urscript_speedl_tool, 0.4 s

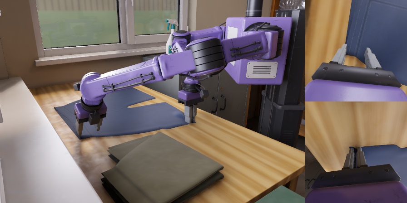R 145 393 910, 0 100 0, -83 0 -55, 10. L -237 375 798, -28 87 42, 84 0 55, 56. Base. Camera 1188, -1 33 95, 100 2 0

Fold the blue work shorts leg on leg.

speedl(in_tool([0.001, 0.002, 0.000, 0.01, 0.00, 0.00]), a=5) # right
rq_move(240) # right
speedl(in_tool([0.000, 0.000, 0.000, 0.00, 0.00, 0.00]), a=5) # left
rq_move(104) # left
set_base([0.000, 0.000, 0.000])
